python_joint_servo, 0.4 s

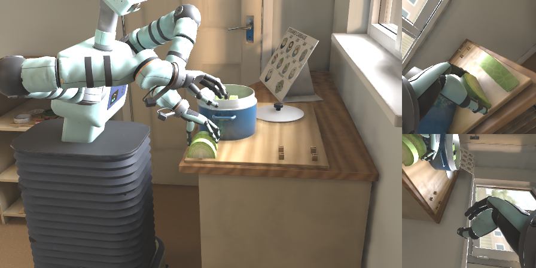R joints 98 122 -76 123 153 -27 -82, 519 -338 264, 76 0 -64, 22 94 26, 31, tips 13 18 105, 18 61 105, 3 62 106. L joints 140 12 -113 114 88 -84 165, 438 -87 39, 16 0 -99, -99 0 -16, 78, tips 13 6 104, 17 -85 106, 4 -85 106. Torso joints 131. Base. Camera 648 -1375 589, -15 92 -37, 99 15 -3
right.servo_j([1.702, 2.132, -1.325, 2.139, 2.668, -0.468, -1.433])
right.gripper.move(0.031)
right.move_thumb(0.013, 0.018, 0.105)
right.move_index(0.018, 0.061, 0.105)
right.move_middle(0.003, 0.062, 0.106)
left.servo_j([2.438, 0.212, -1.968, 1.983, 1.529, -1.461, 2.879])
left.gripper.move(0.078)
left.move_thumb(0.013, 0.006, 0.104)
left.move_index(0.017, -0.085, 0.106)
left.move_middle(0.004, -0.085, 0.106)
torso.move(0.131)
base.move(0.000, 0.000, 0.000)

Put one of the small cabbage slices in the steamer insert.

right.servo_j([1.703, 2.134, -1.324, 2.140, 2.668, -0.468, -1.432])
right.move_thumb(0.012, 0.018, 0.105)
left.servo_j([2.486, 0.259, -1.933, 2.002, 1.583, -1.458, 2.829])
left.gripper.move(0.063)
left.move_thumb(0.013, -0.014, 0.106)
left.move_index(0.017, -0.075, 0.107)
left.move_middle(0.004, -0.078, 0.106)
